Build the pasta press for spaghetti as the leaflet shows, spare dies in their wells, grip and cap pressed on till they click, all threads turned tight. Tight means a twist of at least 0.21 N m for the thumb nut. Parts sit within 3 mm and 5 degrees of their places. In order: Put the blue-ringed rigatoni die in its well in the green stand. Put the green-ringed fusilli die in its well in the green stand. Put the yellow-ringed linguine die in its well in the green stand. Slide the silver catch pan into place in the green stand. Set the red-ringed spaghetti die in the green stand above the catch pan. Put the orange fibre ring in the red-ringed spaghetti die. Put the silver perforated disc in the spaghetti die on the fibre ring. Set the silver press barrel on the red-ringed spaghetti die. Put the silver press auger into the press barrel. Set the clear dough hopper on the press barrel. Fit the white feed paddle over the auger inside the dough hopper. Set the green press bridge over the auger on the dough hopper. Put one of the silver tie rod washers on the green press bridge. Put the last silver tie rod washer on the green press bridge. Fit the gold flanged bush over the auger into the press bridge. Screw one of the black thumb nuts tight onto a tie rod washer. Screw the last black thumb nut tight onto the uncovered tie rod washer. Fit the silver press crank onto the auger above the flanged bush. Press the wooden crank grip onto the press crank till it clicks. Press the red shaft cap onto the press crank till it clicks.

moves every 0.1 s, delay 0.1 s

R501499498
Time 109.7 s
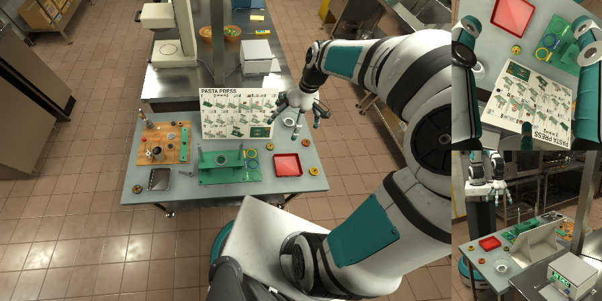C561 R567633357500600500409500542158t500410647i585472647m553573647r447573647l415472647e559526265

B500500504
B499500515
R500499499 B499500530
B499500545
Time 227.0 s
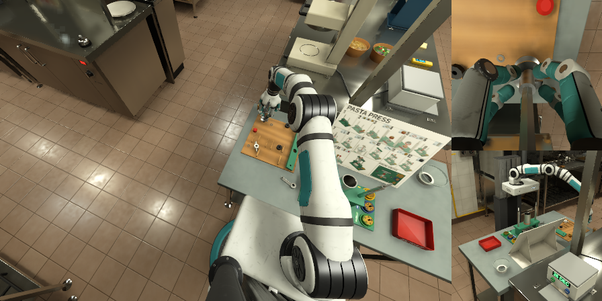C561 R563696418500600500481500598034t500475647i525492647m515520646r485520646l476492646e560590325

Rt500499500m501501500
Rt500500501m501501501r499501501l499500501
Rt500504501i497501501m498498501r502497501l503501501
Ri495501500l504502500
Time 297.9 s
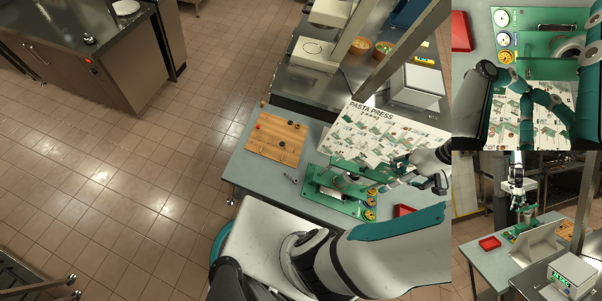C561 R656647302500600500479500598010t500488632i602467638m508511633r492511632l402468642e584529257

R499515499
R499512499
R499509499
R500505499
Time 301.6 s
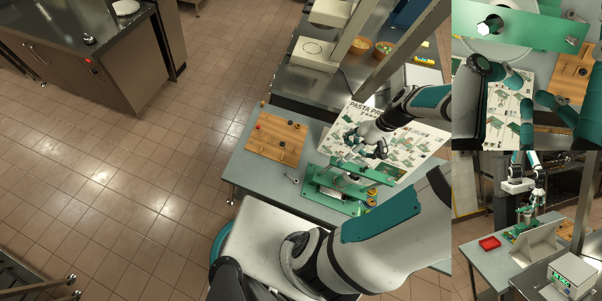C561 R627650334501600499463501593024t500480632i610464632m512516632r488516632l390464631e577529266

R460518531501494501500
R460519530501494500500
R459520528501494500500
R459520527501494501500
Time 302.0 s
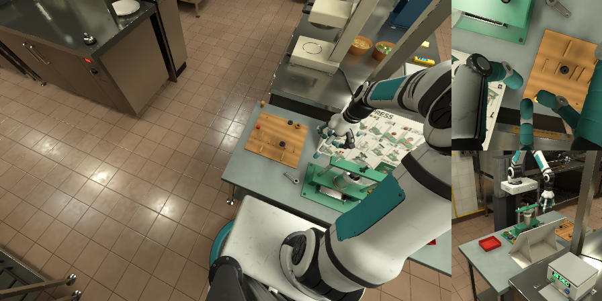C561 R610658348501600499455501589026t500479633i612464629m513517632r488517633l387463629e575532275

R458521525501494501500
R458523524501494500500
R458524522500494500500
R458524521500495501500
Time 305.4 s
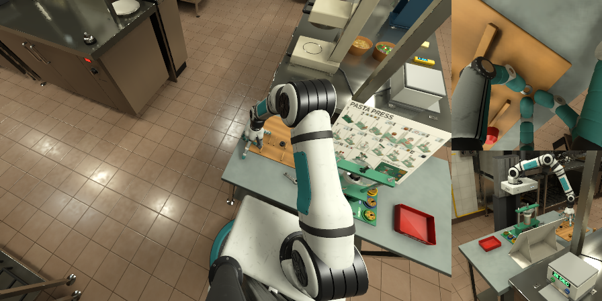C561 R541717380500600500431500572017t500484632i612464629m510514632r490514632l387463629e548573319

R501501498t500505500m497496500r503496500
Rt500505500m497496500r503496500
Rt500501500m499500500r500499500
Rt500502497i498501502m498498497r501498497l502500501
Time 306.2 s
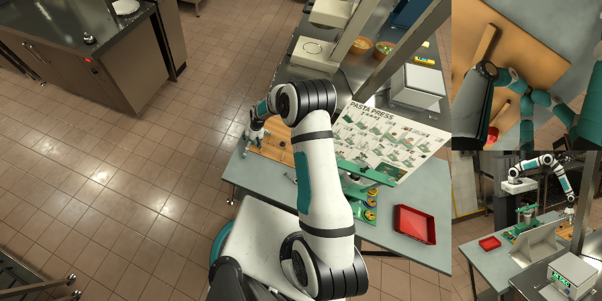C561 R541716380500600500431500572011t500488632i608465633m508511632r492511632l392465633e548572318

R501488498i494502505l506502505
R503483496i494502504l506502504
R507476493i494502504l506502504
R515468487i493502504l506502504
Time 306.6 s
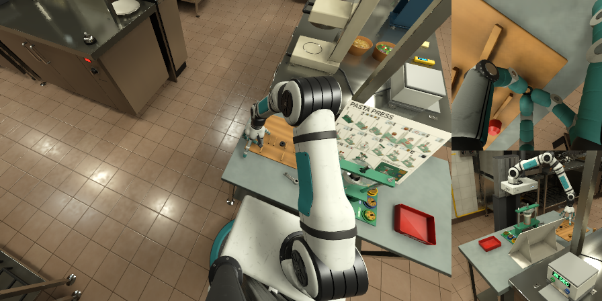C561 R542712380500600500431500572010t500488632i602467638m508511632r492511632l398467638e549569316

R522462482i494502504l506502503
R527460478
R529461476
R531463475
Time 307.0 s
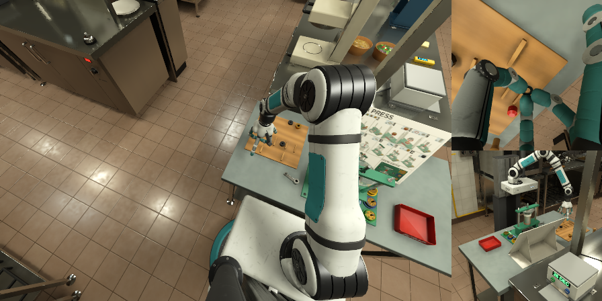C561 R552695372500600500431499572010t500488632i595469643m508511632r492511632l406470642e555551305

R531464475
R532465474
R532465474499501499500
R533466474
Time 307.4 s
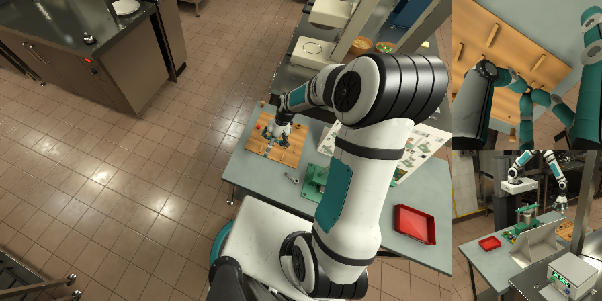C561 R565680361500600500431499572010t500488633i594470643m508511632r492511632l406470642e561539291

R533467473
R533467473
R534467473500501500500
R534468472
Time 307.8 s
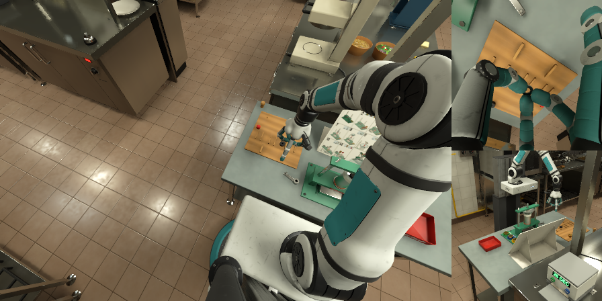C561 R577667351500600500431500573010t500488633i594470643m508511632r492511632l406470642e564533280

R534470472
R535471472
R536471471
R537472470
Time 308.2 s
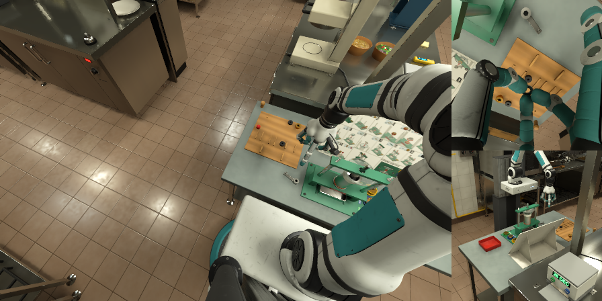C561 R591654339500600501432499573010t500488633i594470643m508511632r492511632l406470642e565527265

R536475470499501500500t500504497i499500500m499497498r502498498l500500501
R535480472
R531486476
R522496483
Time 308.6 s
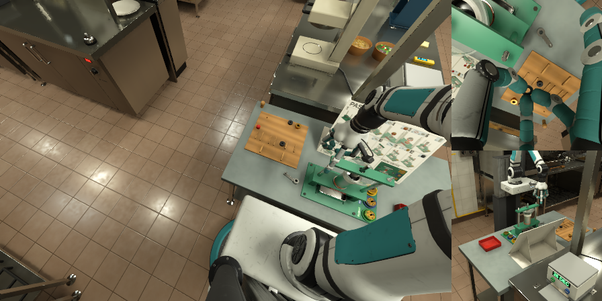C561 R606644327499600500432499574010t500488632i593470643m508511632r492511632l406469643e564524254

R513504490
R507506495
R503503497
hold
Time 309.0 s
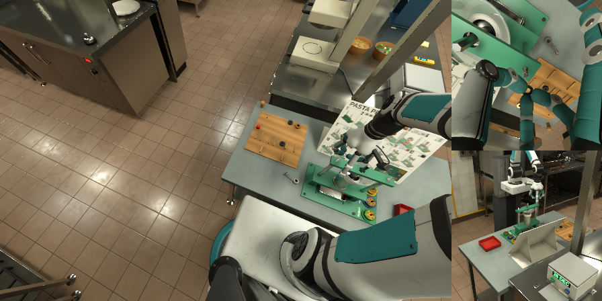C561 R613644322499600500432500574010t500488632i593470643m508511632r492511632l406470643e565524253

hold
hold
R501508499499500499500
R501516499
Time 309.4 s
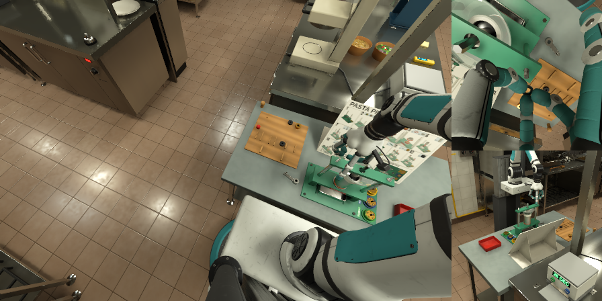C561 R613646322500600499432501574010t500488632i593470643m508511632r492511632l406470643e566524254

R500517500499500500500
R500513499
R500511499
R500508499r502499499l499500499
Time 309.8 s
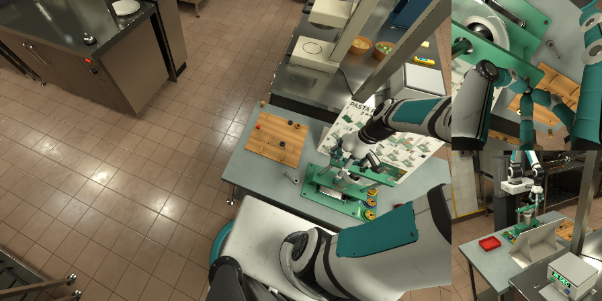C561 R613652322500600498432502574010t500488632i593470643m508511632r492511632l406470643e568525257

R500504499
hold
Rr502498499l501500500
hold
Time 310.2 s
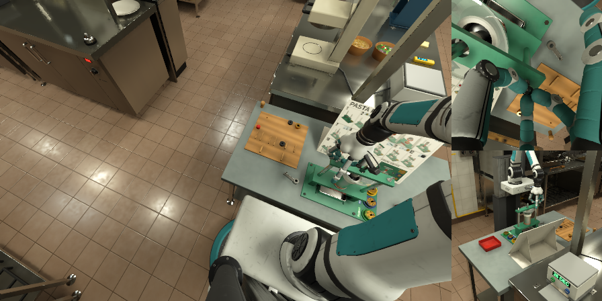C561 R613653322500600498432502574011t500488632i593470643m509511632r492511632l406470643e569526258

R501500499
R501505499
R501510499
R500511499
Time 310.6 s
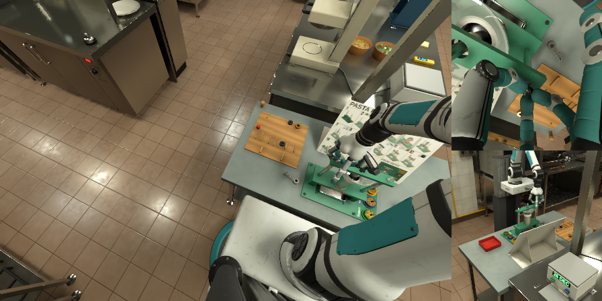C561 R613656322500600498432501574010t500488632i593470643m509511633r492511633l407470643e570526260

R500508499
R500504498
hold
hold
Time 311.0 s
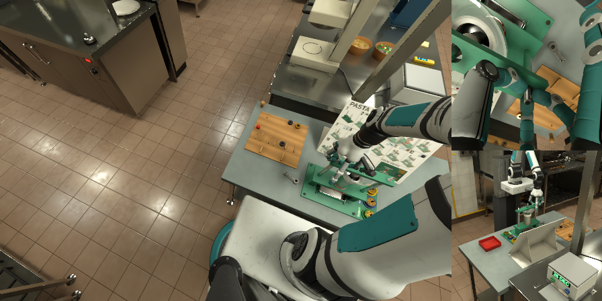C561 R613658322500600498432501574011t500488632i593470643m509511632r492511633l407470643e571526261

hold
Rt500502499m499499499r501499499
Rt500501500m499500500r500499500
Rt500499500m500501500r500501500
Rm501501500r499501500
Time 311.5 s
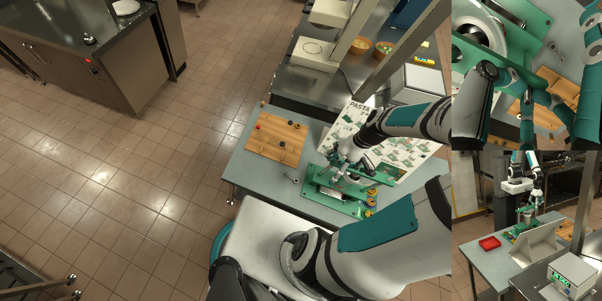C561 R613658322500600498432501574011t500488633i593470643m508511632r492511632l407470643e571526261

Rt500498500r499502500
R500500499t500498500m502502500
Rt500493500i501500499m504505501r496505501l499500499
Rt500491500i510497494m505507501r495506501l490497494
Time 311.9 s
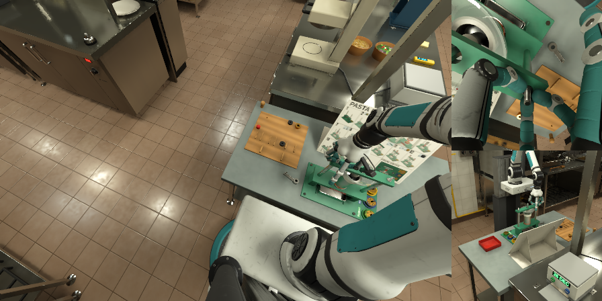C561 R613658322500600498432501574015t500485632i593470643m510513632r491513632l407470643e571526261

Rt500492500i515495490m505507501r495507501l488496492
Rt500498500i514495490r496505501l488496492
R500496499i511497492m502504501l491497493
R500490499i506498495l493498495
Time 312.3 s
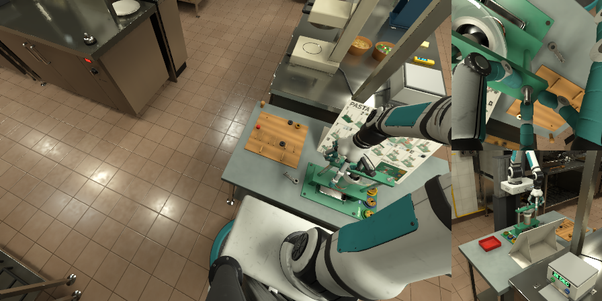C561 R613658322500600498432501574029t500478632i607465634m514519632r487518632l395466635e571526261

R500483499i504499497m499499501r501499501l495498496
R501477499m498497500r502498500l496499497
R501477499m497496500r502497500l497499498
R500482499
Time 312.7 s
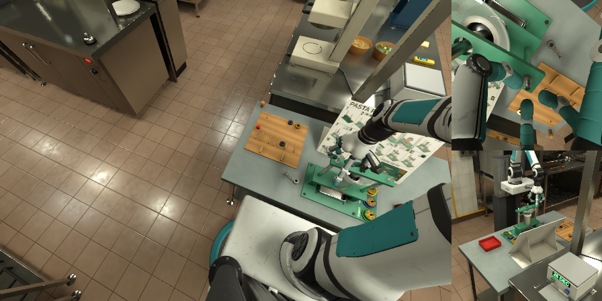C561 R613649322500600498432501574027t500479632i613463629m513518633r488517633l388464630e567525256

R500489499
hold
Ri500500499
hold
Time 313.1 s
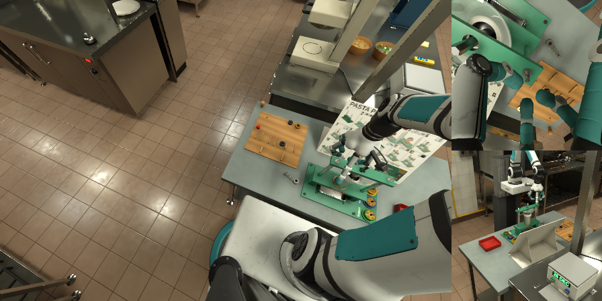C561 R613647322500600498432501574024t500479632i612464630m512516633r488516633l388464630e566524255

hold
Rt500498503i501500498m502502502r498502502l500500499
Rt500484512i496501503m510514512r490514512l506502505
Rt500460517i487504509m525535517r475535517l515505511
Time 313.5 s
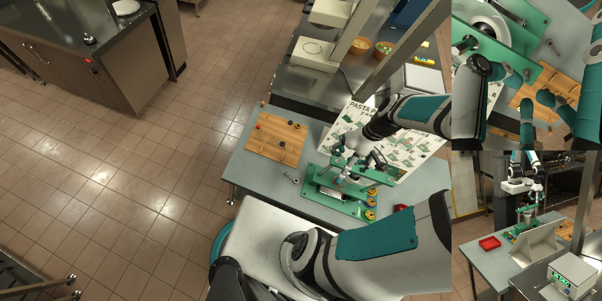C561 R613647322500600498432501574032t500475637i607465634m514519637r486519636l391465633e566524255

Rt500444512i482506511m534547512r466547512l520506512
Rt500451503i484505508m531543502r469543502l516505508
Rt500468497m520527496l511503504
Rt500485497
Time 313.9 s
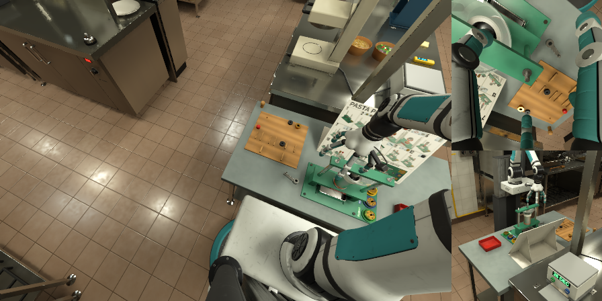C561 R613647322500600498432501574152t500416648i587472646m549568648r450568648l413472646e566524255

hold
hold
Rr499501500
R500496499t500507500i496501500m498497500r502497500l504502500
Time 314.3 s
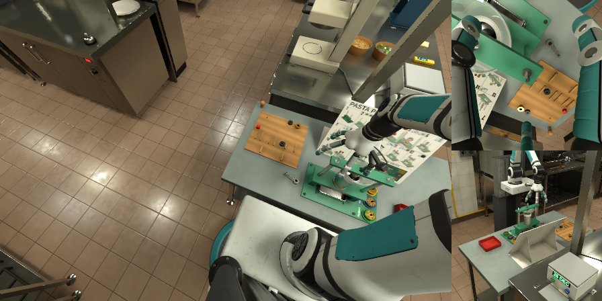C561 R613647322500600498432501574158t500410647i586472646m553572646r448572646l414472646e566524255

R500492500t500510500i493502500m496494500r505494500l507503500
R500491504t500512500i491503500m494492500r506491500l509503500
R500494509t500509500i490503500m494491500r506491500l510503500
R500499515t500507500i490503500m494491500r506491500l510503500
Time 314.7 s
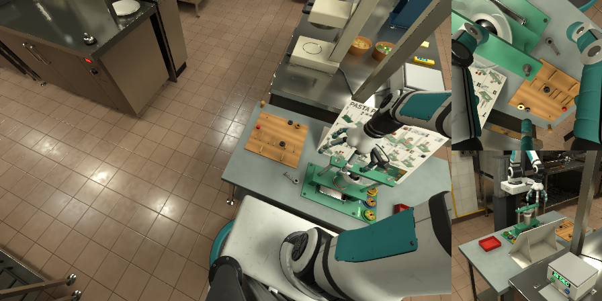C561 R613644324500600498432502574140t500423647i576475647m547564647r454563647l424476647e566524255

R500504520t500505500i490504500m494491500r506491500l510503500
R499508523t500504500i490504500m493491500r507491500l511503500
R499510526t500505500i489504500m493491500r507491500l511504500
R499512527t500506500i489503500m493491500r507491500l511504500
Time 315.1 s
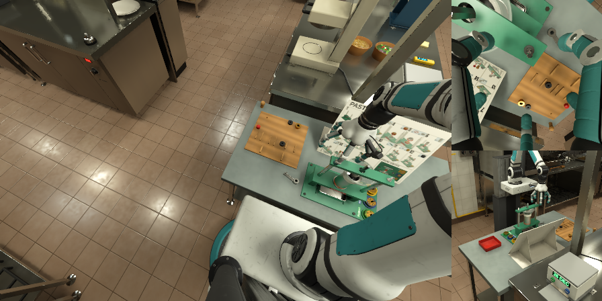C561 R613647334500600498432502574118t500429647i564480647m539553647r462553647l437479647e570527263

R499514526t500507500i489503500m493491500r507491500l511504500
R499514525501499500500t500508500i489503500m493490500r507490500l511504500
R499515525t500509500i489504500m493490500r507490500l511504500
R499515525t500509500i489504500m493490500r507490500l511504500
